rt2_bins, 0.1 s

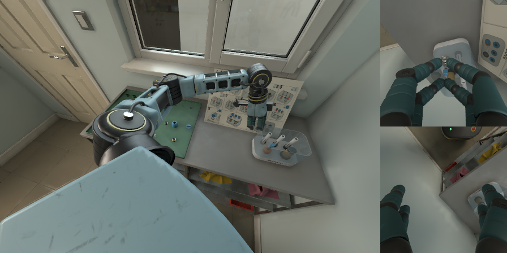R 432 -198 335, 0 0 -100, 0 100 0, 112, tips 19 -66 131, 19 66 131, -19 66 131, -19 -66 131. L 528 164 171, 13 -34 -93, 93 37 -1, 4, tips 19 11 131, 19 -9 131, -19 -5 131, -19 7 130. Base. Head 54 52. Camera 98 61 604, 36 50 -79, 81 -59 0

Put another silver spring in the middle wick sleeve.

0 128 128 128 128 128 128 0 128 128 128 128 128 128 128 128 128 128 128 128 141 116 128 128 127 142 255 128 128 128 128 128 128 128 128 128 128 128 128 128 128 128 128 128
